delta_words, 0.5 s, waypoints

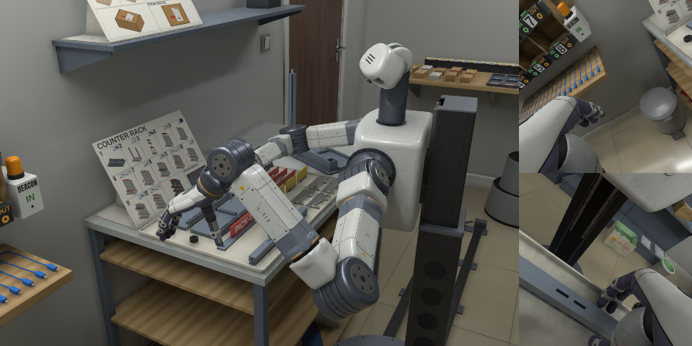R 51 763 1311, 0 100 0, 87 0 -50, 36, tips 14 21 124, 24 72 126, 6 73 125, -10 40 66, -22 39 60. L -149 545 917, 0 100 0, 92 0 -39, 96, tips 15 12 123, 21 -106 124, 4 -106 125, -13 -107 122, -28 -104 102. Base. Camera 791, -1 40 92, 100 2 0

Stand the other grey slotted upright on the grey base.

R down 2 close 10t501504500i500494500m500495500r500500500l500500499 L right 0 B500500500
